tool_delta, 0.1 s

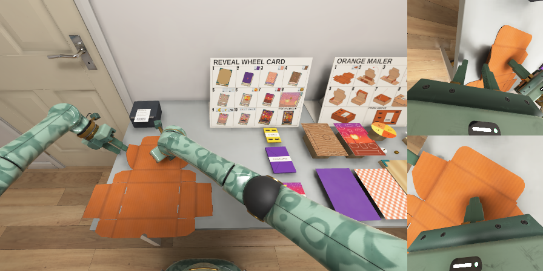R -168 575 376, -36 86 36, 70 0 72, 0. L -336 558 380, 48 88 0, 88 -48 2, 33. Base. Head 0 51. Camera 592, 0 78 63, 100 0 0

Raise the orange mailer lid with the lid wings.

R495500507500499500500 L501504498480500500501 B500500500
